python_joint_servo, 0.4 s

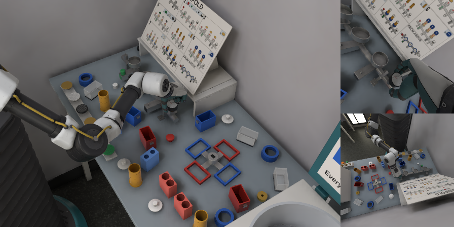R joints 4 48 86 37 -56 17, 456 -545 94, -1 0 -100, 96 -30 -1, 49, tips 15 15 124, 24 78 126, 6 79 126, -10 40 65, -21 39 58. Torso joints 424. Base. Camera -515 -887 1186, 63 23 -74, 34 -94 0
arm.servo_j([0.068, 0.832, 1.503, 0.643, -0.973, 0.304])
arm.gripper.move(0.049)
arm.move_thumb(0.015, 0.015, 0.124)
arm.move_index(0.024, 0.078, 0.126)
arm.move_middle(0.006, 0.079, 0.126)
arm.move_ring(-0.010, 0.040, 0.065)
arm.move_little(-0.021, 0.039, 0.058)
torso.move(0.424)
base.move(0.000, 0.000, 0.000)

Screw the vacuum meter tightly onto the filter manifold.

arm.servo_j([0.220, 0.901, 1.285, 1.216, -1.062, -0.603])
arm.move_thumb(0.014, 0.014, 0.125)
arm.move_middle(0.006, 0.078, 0.126)
arm.move_ring(-0.010, 0.040, 0.066)
arm.move_little(-0.022, 0.039, 0.059)
